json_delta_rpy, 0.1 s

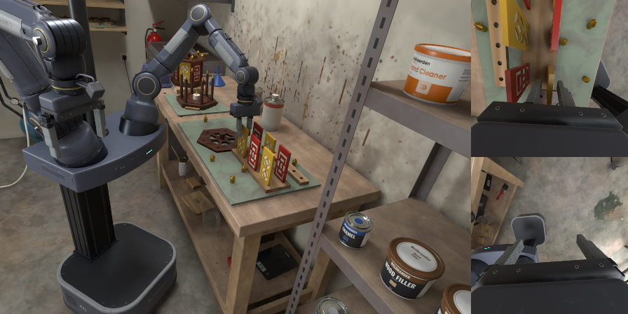R 330 -331 1187, 0 0 -100, 0 -100 0, 110. L 473 283 1008, 10 -9 -99, -62 -78 1, 31. Base. Camera 897 -730 1546, -35 79 -51, 89 45 10

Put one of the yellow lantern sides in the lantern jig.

{"left": {"grip": 0.00}}
